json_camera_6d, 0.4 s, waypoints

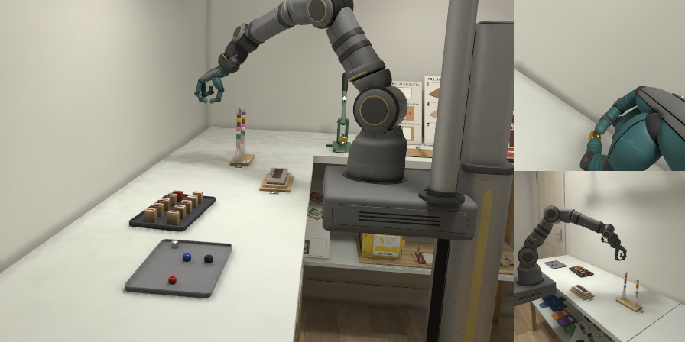R -138 -193 1570, -4 97 22, -94 -11 34, 2, tips 15 29 90, 16 49 92, 5 38 52. Base. Camera 1174, 3 -97 -23
{"arm": {"position": [-0.138, -0.193, 1.570], "rotation": [-0.352, 0.197, -0.915, -0.935, -0.112, 0.336], "gripper": 0.002, "thumb": [0.015, 0.029, 0.090], "index": [0.016, 0.049, 0.092], "middle": [0.005, 0.038, 0.052]}, "base": [0.000, 0.000, 0.000]}

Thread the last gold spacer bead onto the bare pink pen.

{"arm": {"position": [-0.076, -0.217, 1.682], "rotation": [-0.456, 0.188, -0.870, -0.889, -0.135, 0.437], "gripper": 0.000, "thumb": [0.015, 0.034, 0.088], "index": [0.016, 0.045, 0.090], "middle": [0.005, 0.038, 0.052]}, "base": [0.000, 0.000, 0.000]}
